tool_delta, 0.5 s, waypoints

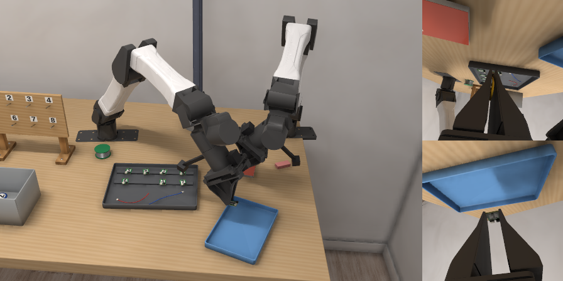R 64 725 809, 53 80 -27, 43 2 90, 17. L 115 739 957, -64 76 12, -16 3 -99, 4. Camera 1646, 2 56 83, 100 -3 0

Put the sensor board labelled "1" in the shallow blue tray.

R513494535502509502497 L527499511499508502496
